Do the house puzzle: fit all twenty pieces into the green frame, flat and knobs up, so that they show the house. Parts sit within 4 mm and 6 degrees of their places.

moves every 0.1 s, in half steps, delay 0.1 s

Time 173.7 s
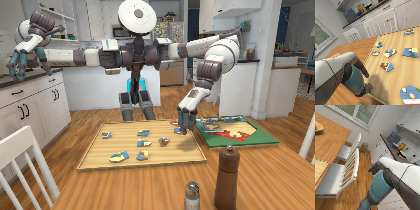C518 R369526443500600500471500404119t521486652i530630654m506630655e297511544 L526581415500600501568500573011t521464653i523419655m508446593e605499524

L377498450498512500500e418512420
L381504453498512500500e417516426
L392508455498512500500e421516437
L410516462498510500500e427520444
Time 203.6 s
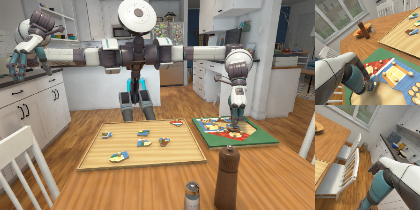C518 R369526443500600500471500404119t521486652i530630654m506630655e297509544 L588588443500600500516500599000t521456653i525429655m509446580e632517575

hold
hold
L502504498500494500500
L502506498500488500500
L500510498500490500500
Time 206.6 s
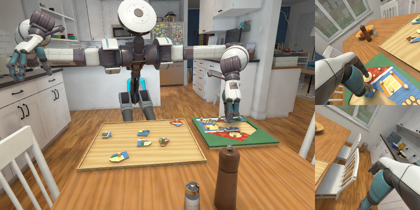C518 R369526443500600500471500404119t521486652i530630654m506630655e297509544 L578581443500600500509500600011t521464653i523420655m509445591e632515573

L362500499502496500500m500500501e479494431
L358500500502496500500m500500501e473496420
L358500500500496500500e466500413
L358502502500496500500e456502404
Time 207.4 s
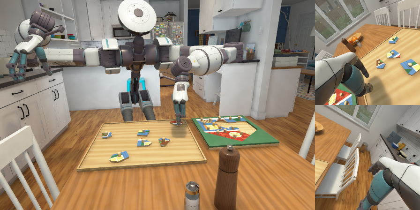C518 R369526443500600500471500404119t521486652i530630654m506630655e297509544 L519581443500600500502500600011t521464653i523420655m508446593e617515538

L358500500500496498500e415502394
L358500500500496500500e406504397
L358498500500496500500e396504401
L358500500498496500500e389504407
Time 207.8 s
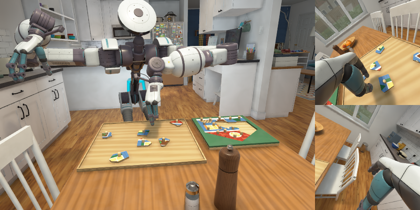C518 R369526443500600500471500404119t521486652i530630654m506630655e297509544 L489581443500600501499499600011t521464653i523420655m508446593e599516516

L358500500498496500500e380504412
L360500499500496500500e378504421
L364502501500496500500e377506431
L378508500498496498500e384510444
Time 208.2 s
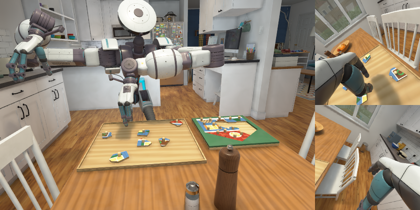C518 R369526443500600500471500404119t521486652i530630654m506630655e297509544 L459581443500600501496499600011t521464653i523420655m508446593e574517497

L396516501e399514458
L423524502498498500500e426518473
L451528501e452520484
L475520498e474514493
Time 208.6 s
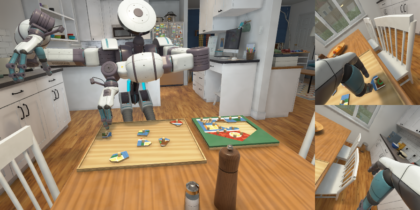C518 R369526443500600500471500404119t521486652i530630654m506630655e297509544 L439585443500600500493500600011t521464653i523420655m508446593e553519488

L492512499e491508498
L498504500
hold
hold
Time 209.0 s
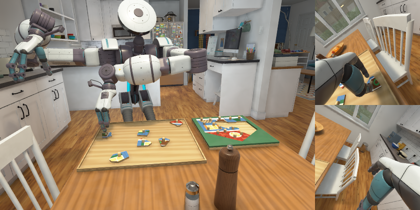C518 R369526443500600500471500404119t521486652i530630654m506630655e297509544 L437587443500600500493500600011t521464653i523420655m508446593e550521487

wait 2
L500508500
L500514500t500498500i500503500
L500520500t500495500i501506500
L500520500t500495500i501506500
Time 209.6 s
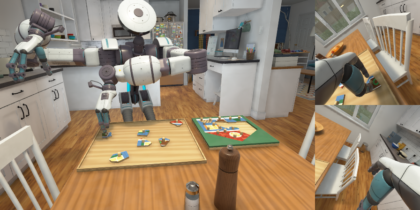C518 R369526443500600500471500404119t521486652i530630654m506630655e297509544 L437589443500600500494500600010t521464653i523420655m508446593e550522487

L500520500t500495500i501507500
L500514500t500495500i501506500
L500510500t500495500i501506500
L500506500t500499499i500503499
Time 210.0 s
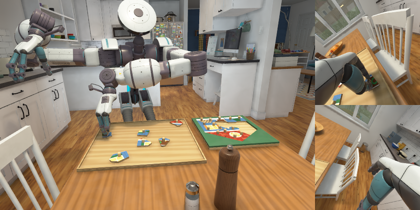C518 R369526443500600500471500404119t521486652i530630654m506630655e297509544 L437593443500600500494500600001t522458654i524428656m508446593e549525487

Lt501495498i501506497m500500498
L500504500t501492497i501509496m500501496
Lt501490497i501510497
L500498500m500500496
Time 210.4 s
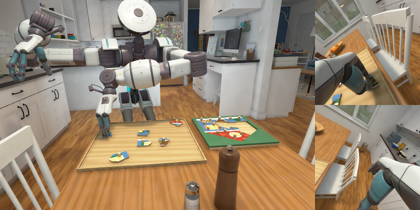C518 R369526443500600500471500404119t521486652i530630654m506630655e297509544 L437593443500600500494500600000t521458653i525429655m508446591e549525487

L500480500m500500496e498482498
L502460500m500500496e504470499
L510444500500502500500m500500496e517466503
L529446503502508500500e534468510
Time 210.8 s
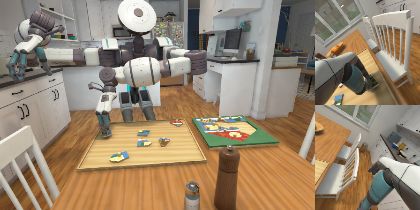C518 R369526443500600500471500404119t521486652i530630654m506630655e297509544 L437589443500600500494500600000t521457653i524430655m508446586e550522487

L566464506502520500500m500500496e583476529
L603484507500530500500e627484552
L632498510502538502500m500499497e654492575
L645502512502544502500e664494596
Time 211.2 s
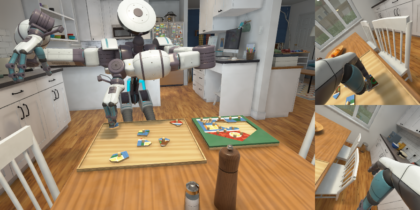C518 R368526443501600500471500404119t521486652i530630654m506630655e297509545 L449582444501600499506501600000t521457653i524430655m508446581e565517493

L649500511502544502500e654492608
L647500514502544502500m500499498e644492618
L647500514502544502500e628490623
L649502513502544502500e612490624
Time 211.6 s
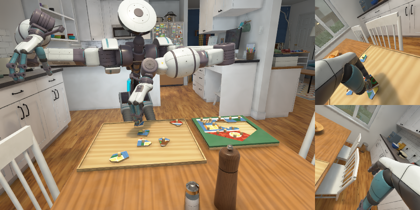C518 R369526443501600500471500404119t521486652i530630654m506630655e297509545 L479582447501600500537500593000t521457653i524430655m508445580e597515514

L647502512502544502500e595488621
L642500510503542504500e575492610
L638498509502542502500e564500602
L636502509502540502500e549512589
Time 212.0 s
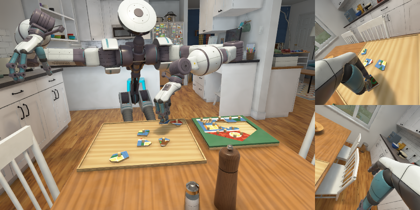C518 R369526443501600500471500404119t521486652i530630654m506630655e297509545 L510582449500600499564500577000t521457653i524430655m508444578e617513538

L638502509502540502500e539518578
L640502509502542502500e531522568
L642502510502544502500e522524555
L644502510502544500500e516518542
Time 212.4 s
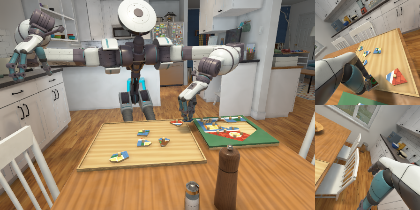C518 R369526443501600500471500404119t521486652i530630654m506630655e297509545 L538582451500600499584500555000t521457653i524430655m508444578e626516555

L644502510502542500500e509516527
L636502509502542500500e505514513
L618506509502536500500e500510502
L592516505504528497500e497510492
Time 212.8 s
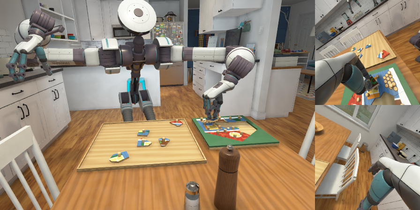C518 R369526443500600500471500404119t521486652i530630654m506630655e297509545 L568582453499600499596501526000t521457653i524430655m508444578e629520563

L564528503504520497500e496508489
L535538502
L516534501502504498500
L506520501
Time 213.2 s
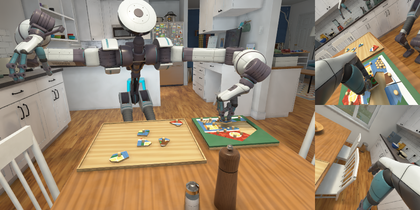C518 R369526443500600500471500404119t521486652i530630654m506630655e297510544 L582587454499600500599501512000t521457653i524430655m508444578e628523562

hold
L500504500
L500502500
hold
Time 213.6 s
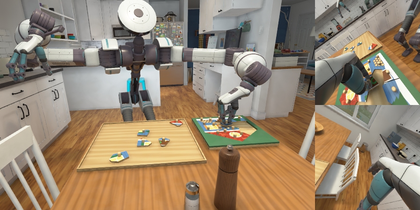C518 R369526443500600500471500404119t521486652i530630654m506630655e297509544 L583589454500600500599500511000t521457653i524430655m508444578e628524562

hold
L500500500500502500500
L498500500500508500500
L496502501500512500500
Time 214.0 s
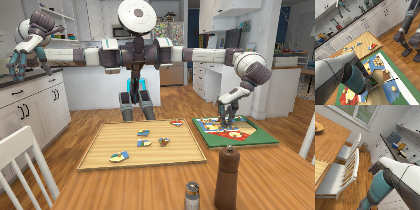C518 R369526443500600500471500404119t521486652i530630654m506630655e297509544 L583589454500600500600500510000t521457653i524430655m508444578e628524562

L496506501500510500500
L498510500
L500512500
L500510500
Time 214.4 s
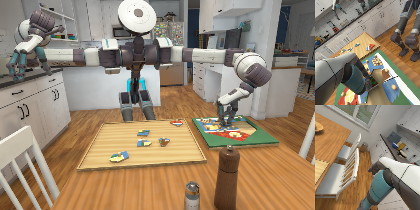C518 R369526443500600500471500404119t521486652i530630654m506630655e297509544 L583591455500600500600500504000t521457653i524430655m508444578e627525560

L498508498
L497504496
L497502496
hold
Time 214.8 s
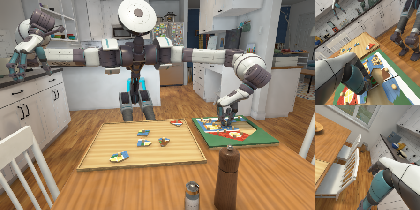C518 R369526443500600500471500404119t521486652i530630654m506630655e297509544 L582592454500600500600500504000t521457653i524430655m508444578e627525559

Lt502491498
hold
hold
L500500498t501495499i501504499
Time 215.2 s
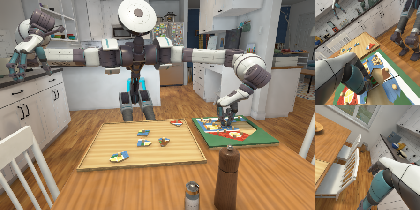C518 R369526443500600500471500404119t521486652i530630654m506630655e297509544 L582592454500600500600500504000t522458653i524430655m508444578e627525559

L500498498t499500500i500499500
hold
L500498500t500501500
Li500499500
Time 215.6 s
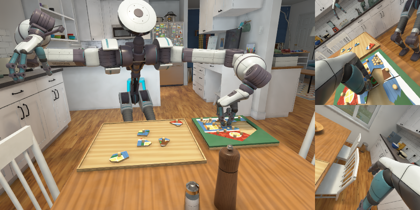C518 R369526443500600500471500404119t521486652i530630654m506630655e297509544 L582592454500600500600500504002t521459654i524428655m508444578e627525559

Lt501501500
L500496500t500505499i499495499m500500501
L500492500t500507499i499492499m500500502
L500478500t500505500m500501509
